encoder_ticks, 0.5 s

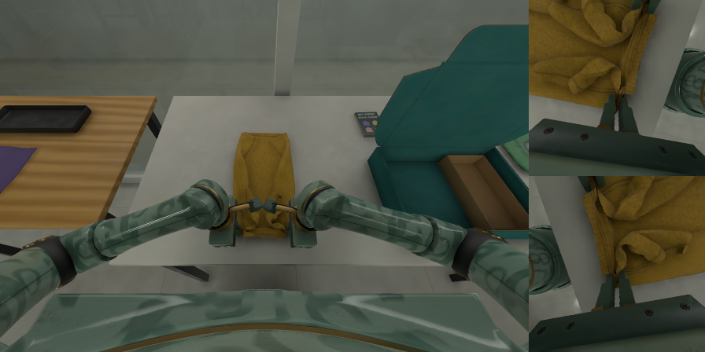R joints 36 32 -70 124 74 -112 24, 305 -70 17, 7 17 -98, 100 -1 7, 9. L joints 33 32 -66 125 74 -114 22, 307 77 18, 7 -17 -98, -100 -2 -7, 8. Torso joints 342. Base. Head 0 57. Camera 134 0 564, 54 0 -84, 0 -100 0
2463,2407,1256,3464,2891,777,2322,9,2427,2407,1301,3467,2895,753,2303,8,342,0,0,2048,2048,2700

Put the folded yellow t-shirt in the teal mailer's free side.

2526,2411,1269,3487,3025,726,2377,3,2491,2410,1311,3489,3032,697,2363,2,342,0,0,2048,2048,2699
